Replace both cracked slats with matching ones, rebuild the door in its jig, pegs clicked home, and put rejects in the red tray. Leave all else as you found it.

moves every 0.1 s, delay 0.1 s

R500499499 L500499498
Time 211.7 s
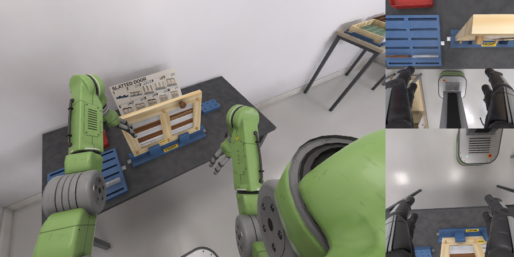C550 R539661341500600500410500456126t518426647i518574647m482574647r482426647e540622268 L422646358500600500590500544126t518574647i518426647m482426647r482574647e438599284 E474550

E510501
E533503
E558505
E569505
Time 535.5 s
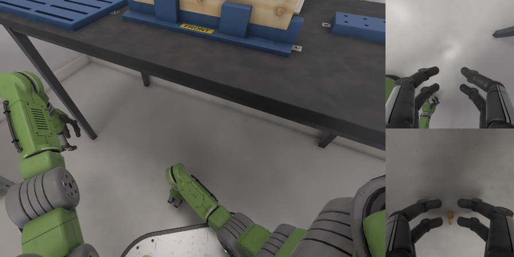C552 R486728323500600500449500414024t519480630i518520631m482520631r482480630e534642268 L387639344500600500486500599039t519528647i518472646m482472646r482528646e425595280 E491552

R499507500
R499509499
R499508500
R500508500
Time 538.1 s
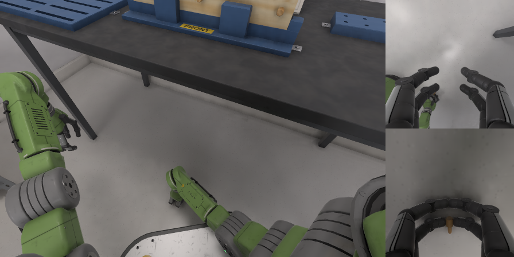C552 R486734323500600500449500414000t519493630i518504630m482512629r482487630e532642269 L387639344500600500486500599039t519528647i518472646m482472646r482528646e425595280 E491552

hold
hold
R500497500 L500497500
R500491500e500492500 L500491500e500491500
R500483500t500505497i500491495m500492497r500508496e499483501 L500482499e500482500
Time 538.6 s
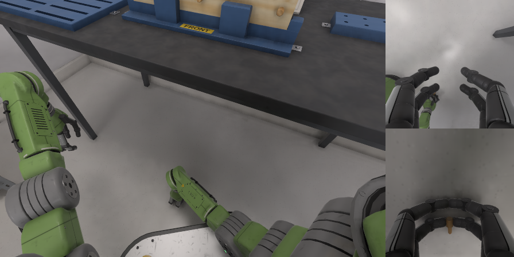C552 R486734323500600500449500414000t519493630i518504630m482512629r482487630e532642269 L387638344500600500486500599039t519528647i518472646m482472646r482528646e425595280 E491552

R500476500t500500499i500498499m500498500r500502500e499476501 L501475499e500476500
R500473500t500499500i500499499m500499500r500501500e501476500 L501472499e500474500
R500472500e501477499 L501471500e499474501
R500474499e501477499 L500473500e499476501
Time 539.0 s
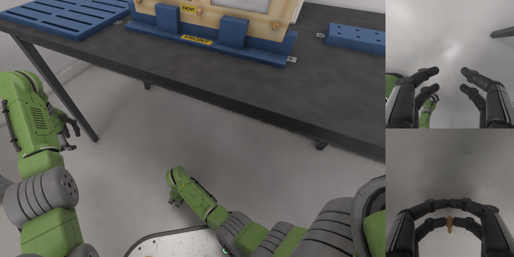C552 R486733323500600501449500414000t519492630i518504630m482512630r482486631e532642268 L387637344500600500486500599039t519528647i518472646m482472646r482528646e425594280 E491552

R500477499e500477500 L500476500e499477500
R500482500t500501499e498477502 L501482499e500481500
R500489500e498483503 L501489499e500488499
hold
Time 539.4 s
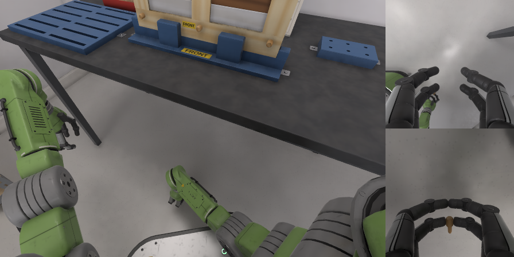C552 R486733323500600501449500414000t519491630i518505630m482513630r482486631e533642268 L387637344500600500486500599039t519528647i518472646m482472646r482528646e425594280 E491552

L500499500
hold
Ri500498499
hold
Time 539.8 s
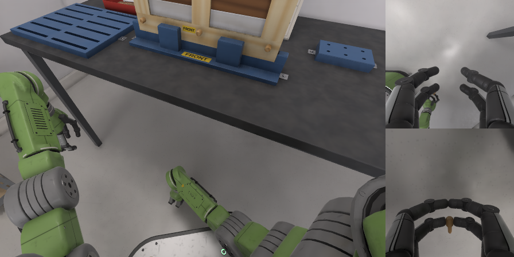C552 R486734323500600500449500414000t519491630i518505630m482513630r482486631e532642269 L387638344500600500486500599039t519528647i518472646m482472646r482528646e425594280 E491552

R500494500
R500484498
R499471496
R499460494t500502500i500497499
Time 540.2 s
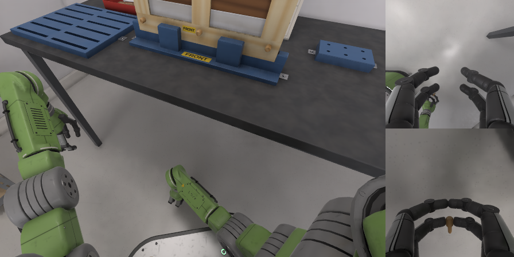C552 R486729322500600501449500414000t519491630i518505630m482513630r482486631e533642267 L387638344500600500486500599039t519528647i518472646m482472646r482528646e425594280 E491552

R499451494
R499446493
R498444490
R496445486
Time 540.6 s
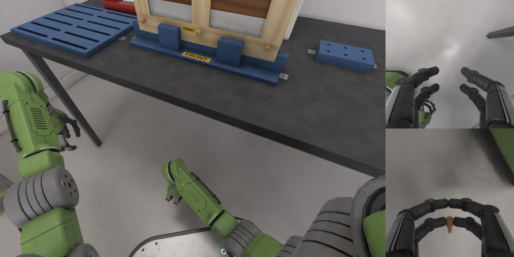C552 R485708320499600501449501414000t519492630i518505630m482513630r482486631e537641263 L387638344500600500486500599039t519528647i518472646m482472646r482528646e425594280 E491552

R494448479
R491453472
R489460466t500501499i500498498
R488467464
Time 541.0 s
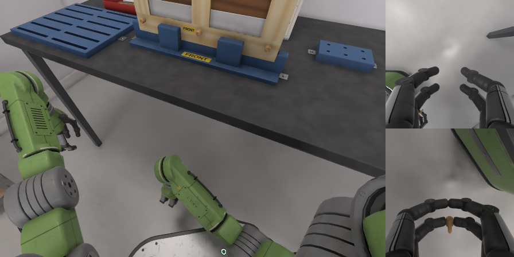C552 R482687310499600502449501414000t519492631i518505630m482513630r482486631e539638259 L387638344500600500486500599039t519528647i518472646m482472646r482528646e425594280 E491552

R490476468
R493484476i500498499
R496491486
hold
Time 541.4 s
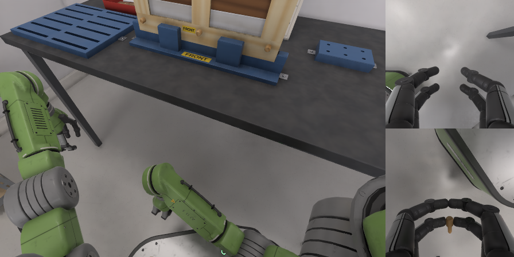C552 R479678299500600501449501414000t519492630i518505630m482513630r482486631e540636256 L387638345500600500486500599039t519528647i518472646m482472646r482528646e425594280 E491552

hold
hold
Rt500502499i500497499
R500498499 L501498500
R500495499e500494500 L501494500e500496500
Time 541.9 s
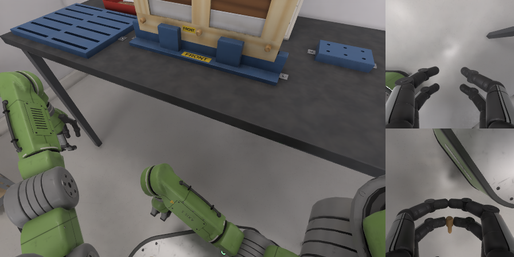C552 R478678298500600500449500414000t519492630i518505630m482513630r482486631e540636256 L387638345500600500486500599039t519528647i518472646m482472646r482528646e425594280 E491552

R501490499e501489500 L501489499e500490500
R501485500t500501499i500498498e500485500 L500484499e500485500
R500481500e500482500 L500481499e499482500
R500477500e500478500 L500477500e499478500
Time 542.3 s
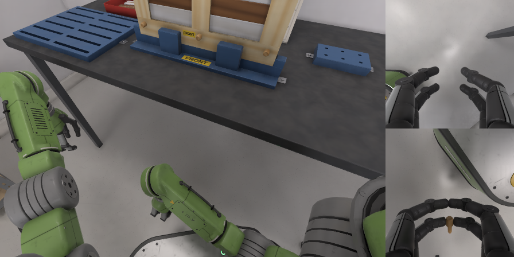C552 R479678298500600500449500414000t519492630i518504630m482513630r482486631e540635256 L387638344500600500486500599039t519528647i518472646m482472646r482528646e425594280 E491552

R500473500i500498499e500476500 L501473500e500475500
R501472500e499475501 L501470500e500474500
R500473500e499475501 L501472499e500475500
R501475499e500476500 L500475499e499476500
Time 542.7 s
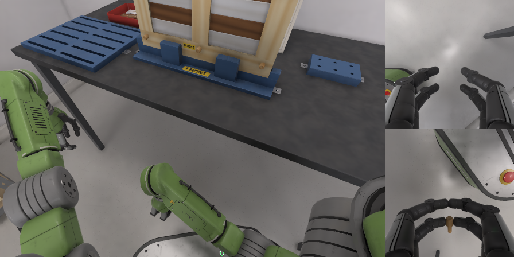C552 R478677298500600500449500414000t519492630i518505630m482513630r482486631e540635256 L387637345500600500486500599039t519528647i518472646m482472646r482528646e425594280 E491552

R500477500e500477500 L500477499e499477500
R500477500e500477500 L501476500e500477500
R500477500e500477500 L501476500e500477500
R501476499i500497499e500477500 L501476499e500477500
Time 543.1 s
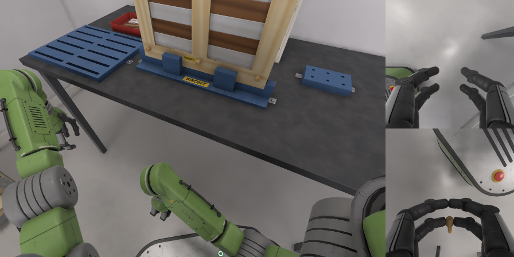C552 R478677298500600500449500414000t519492630i518505630m482513630r482486631e540635256 L387637345500600500486500599039t519528647i518472646m482472646r482528646e425593280 E491552

R501477499e500477500 L501477499e500478500
R501476500e500477500 L501476499e500477500
R500477500e500477500 L501476500e499477500
R500477500i500498499e500477500 L500476500e499477500
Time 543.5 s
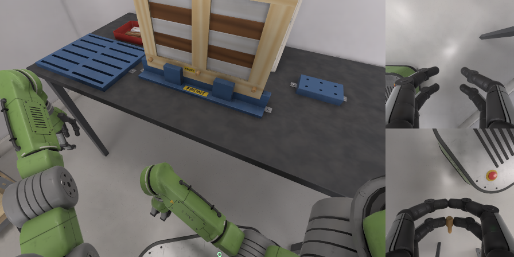C552 R479676298500600500449500414000t519491630i518504630m482513630r482486631e540635256 L387637344500600500486500599039t519528647i518472646m482472646r482528646e425593280 E491552

R500475499e500477500 L500475499e499477500
R501476500e500477500 L501476499e500477500
R501476500e500477500 L501475499e500477500
R501478500e500478500 L501477500e500478500
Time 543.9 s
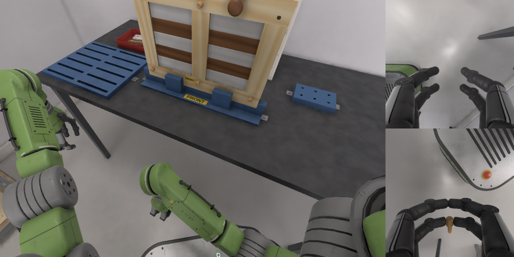C552 R478676298500600500449500414000t519491630i518504630m482513630r482486631e540635256 L387636344500600500486500599039t519528647i518472646m482472646r482528646e425593280 E491552

R500478499e500478500 L501477500e499478500
R500478499e500478500 L501478499e500478500
R500478500e500478500 L501478499e500479500
R501477500e500478500 L500477499e499478500
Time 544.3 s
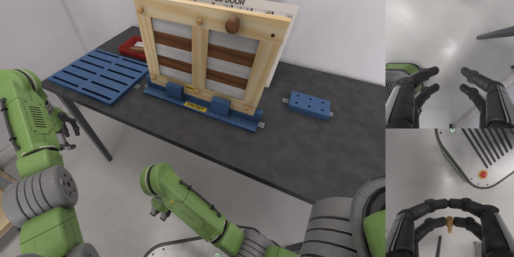C552 R478676298500600500449500414000t519491630i518504630m482513630r482486631e540635256 L387637344500600500486500599039t519528647i518472646m482472646r482528646e425593280 E491552

R501479500e500479500 L501478500e499479500
R501482499e501481500 L501481500e500482500
R501488499e501485500 L501487499e500487500
R500492499e500491500 L501492499e500492500
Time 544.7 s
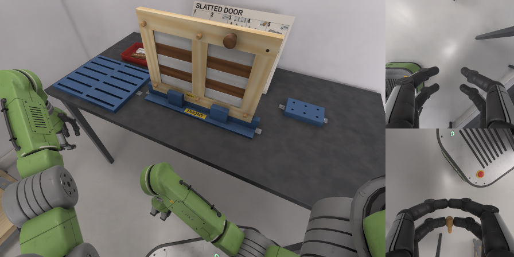C552 R478677298500600500449500414000t519491630i518504630m482513630r482486631e540635256 L387637345500600500486500599039t519528647i518472646m482472646r482528646e425594280 E491552

Le500495500
hold
hold
hold
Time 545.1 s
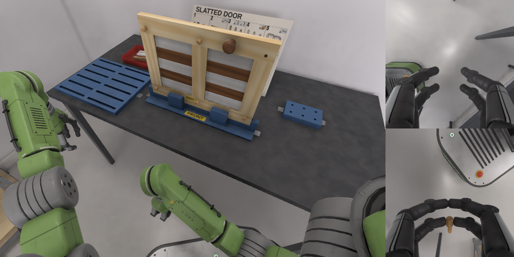C552 R478678298500600500449500414000t519491630i518504630m482513630r482486631e540635256 L387638344500600500486500599039t519528647i518472646m482472646r482528646e425594280 E491552

R501498500e500499500 L500497499e499500500
R501494500e500495500 L500493499e499496500
R501489499e500490500 L501488499e499490500
R501485499e500486500 L501484500e500485500
R501481499i500499499e499483501 L501480499e499482501
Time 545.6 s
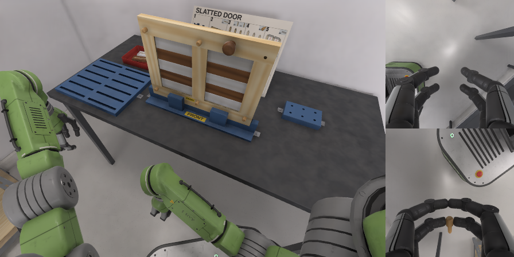C552 R478677298500600500449500414000t519491630i518504630m482513630r482486631e540635255 L387637344500600500486500599039t519528647i518472646m482472646r482528646e425594279 E491552

R501476500e499480501 L501476499e499479501
R500476500e499479501 L501476499e499478501
R500478500i500498499e499479501 L501478500e499479501
R501479499e500479500 L501479500e499480501
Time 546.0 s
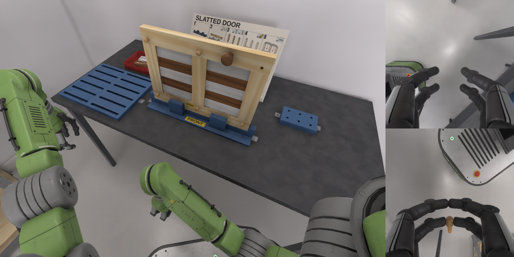C552 R478676298500600500449500414000t519491630i518505630m482513630r482486631e540635256 L387636344500600500486500599039t519528647i518472646m482472646r482528646e425593280 E491552

R501479499e500479500 L501478499e500480500
R501479499e500480500 L501478499e500479500
R501480500e500480501 L501479499e500480500
R500479500e499480501 L501479499e499480500
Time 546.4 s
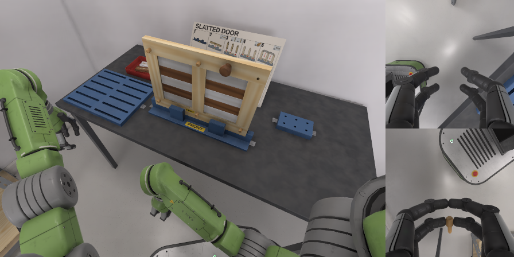C552 R478676297500600500449500414000t519491630i518505630m482513630r482486631e540635256 L387636344500600500486500599039t519528647i518472646m482472646r482528646e425593280 E491552

R500479500e500480500 L501479499e499480500
R501480499i500497499e500480500 L501479499e499480500
R501481499e500480500 L501479499e499480500
R501479499e500480500 L501478499e499480500
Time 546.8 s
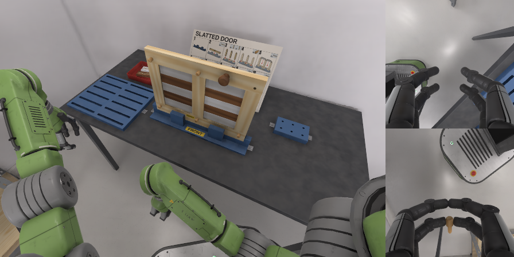C552 R478676298500600500449500414000t519491630i518505630m482513630r482486631e540635256 L387636344500600500486500599039t519528647i518472646m482472646r482528646e425593280 E491552

R501478500e500479501 L501478500e499479501
R501479500e500480500 L501479500e499480500
R501481499e500481500 L501480499e500481500
R501481499e500481500 L501480499e500481500
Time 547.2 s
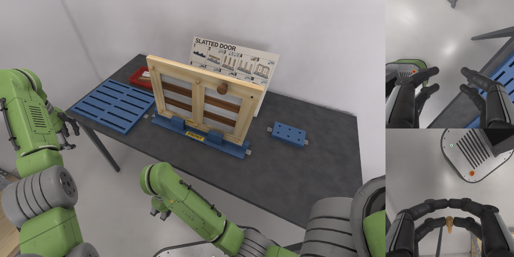C552 R478676298500600500449500414000t519491630i518504630m482513630r482486631e540635256 L387636345500600500486500599039t519528647i518472646m482472646r482528646e425593280 E491552

R501479499e500480500 L501479499e499480500
R501480499i500498498e500480500 L501479499e499480500
R501480500e500480501 L501479499e499480500
R501480500i500498499e499480501 L501479499e500481500
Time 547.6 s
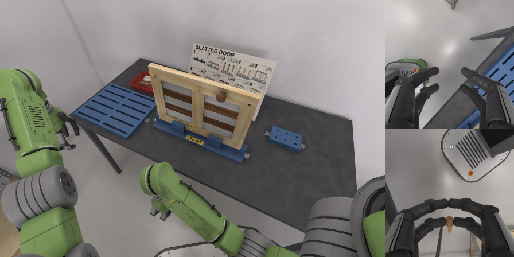C552 R478676298500600500449500414000t519491630i518504630m482513630r482486631e540635256 L387636344500600500486500599039t519528647i518472646m482472646r482528646e425593280 E491552

R500480499e499481501 L501480499e500481500
R500480499e500481500 L501480499e500481500
R501480499e500481500 L501480499e499481501
R501480499e500481500 L501480499e499481501
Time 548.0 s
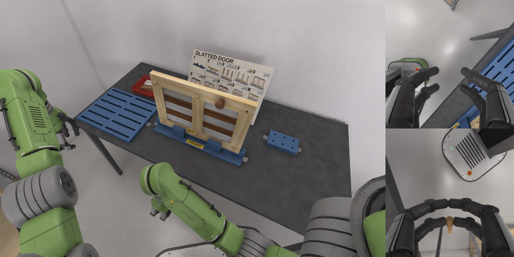C552 R478676298500600500449500414000t519491630i518504630m482513630r482486631e540634256 L387636344500600500486500599039t519528647i518472646m482472646r482528646e425593280 E491552

R501481499e500482500 L501480499e500481500
R501482500e500482500 L501481499e500482500
R501486500e500483500 L501485500e500485500
R501490499e501486499 L501489500e500488500
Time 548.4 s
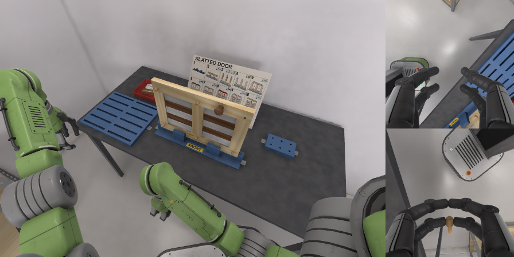C552 R478676298500600500449500414000t519491630i518504630m482513630r482486631e540634256 L387636344500600500486500599039t519528647i518472646m482472646r482528646e425593280 E491552

R501494499
hold
hold
hold
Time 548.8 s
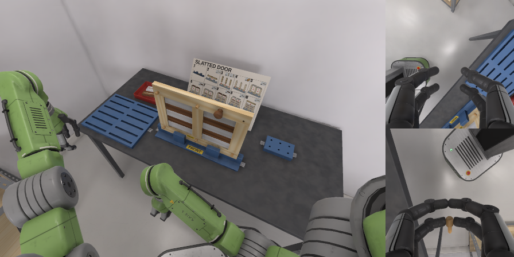C552 R478677298500600500449500414000t519491630i518504630m482513630r482486631e540634255 L387638345500600500486500599039t519528647i518472646m482472646r482528646e425594280 E491552

hold
hold
Re501496499
R501500499
hold
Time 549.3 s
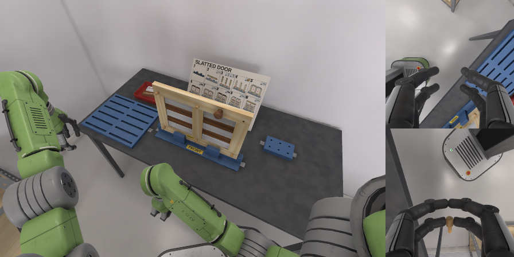C552 R478678298500600500449500414000t519491630i518504630m482513630r482486631e540635255 L387638345500600500486500599039t519528647i518472646m482472646r482528646e425594280 E491552

R503499500 L504498499
R509496503503500498500 L510495501501501500500
R518495507506501496500 L519492504501502500500
R529492512509501494500 L531488507501504500500
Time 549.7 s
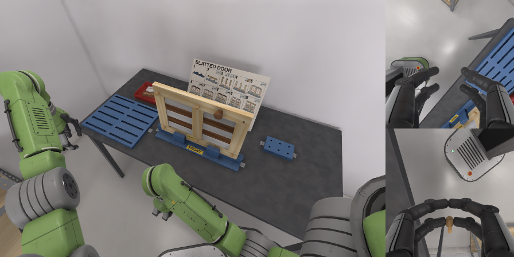C552 R481677299502600503449504414000t519491630i518504630m482513630r482486631e541634255 L390637345500600501487499599039t519528647i518472646m482472646r482528646e426594279 E491552

R538491516511502491500 L540484511501506500500
R543490518514502489500 L546483512501507500500
R546489520515502488500 L549482513501507500500
R548489520515502488500 L549481513502507500500
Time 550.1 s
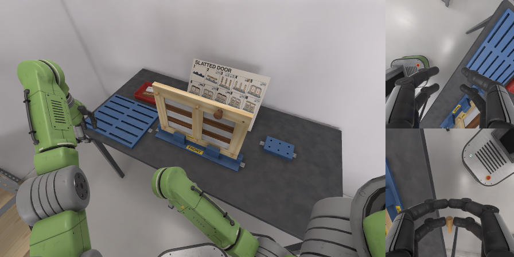C552 R497674306515597520449524418000t519491630i518504630m482513630r482486631e547633251 L406631350500600502495498600039t519528647i518472646m482472646r482528646e432592280 E491552

R548489520515503488500 L550481514502508499500
R547489520516503487500 L549482514501508500500
R547489521516502487500 L549481514501508500500
R548490521515502487500 L549481514502507499500
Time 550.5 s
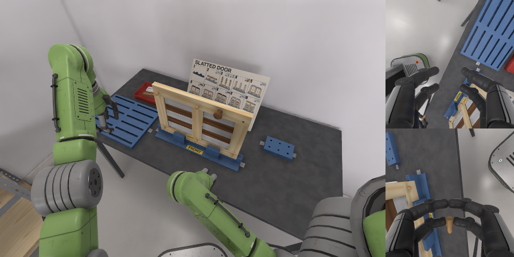C552 R517669316531587539452550427000t519491630i518504630m482513630r482486631e555632245 L427624356499600504506496600039t519528647i518472646m482472646r482528646e440588282 E491552

R548489521515502487500 L550481513502507499500
R546490520516502487500 L549481513502508500500
R544491519516501487500 L549481513502508500500
R542492519515500486500 L549482513502507499500
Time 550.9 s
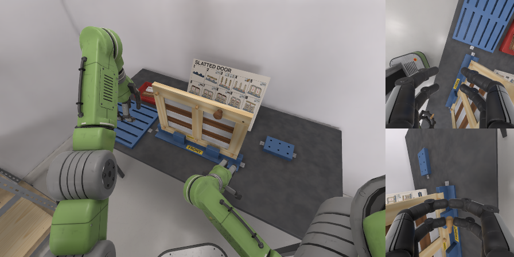C552 R537664325546570554461571441000t519491630i518504630m482513630r482486631e560633238 L448616363500600507518493598039t519528647i518472646m482472646r482528646e448583286 E491552

R539492519514499486500 L549483513501507499500
R536493518513498485500 L550485513501507500500
R534494518512498484500 L551487513500507500500
R532495517512497484500 L551490513499507500500
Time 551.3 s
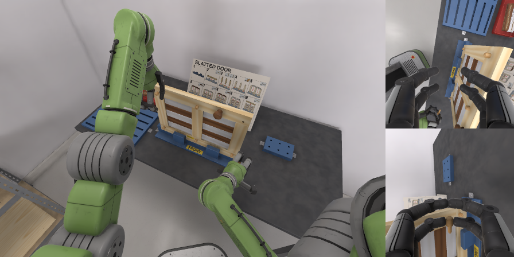C552 R554661334557548566478587456000t519491630i518504630m482513630r482486631e563634230 L469610369500600507528493596039t519528647i518472646m482472646r482528646e457577293 E491552

R529496516511496484500 L551493513499507500500
R525497514510495483500 L552495513498506500500
R522498513509495483500 L551495512498506500500
R520499512508494483500 L547495511498506499500
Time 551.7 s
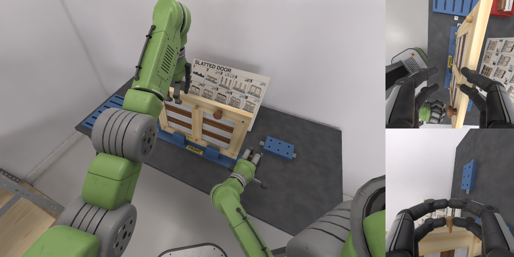C552 R566659341562524575502595468000t519491630i518504630m482513630r482486631e560635225 L491607375500600503537497593039t519528647i518472646m482472646r482528646e469571301 E491552

R517499512507494483500 L540496510499505499500
R514500511506493482500 L529497507500503499500
R512500510505493482500 L518498504500502499500
R509501508504493483500 L507499501
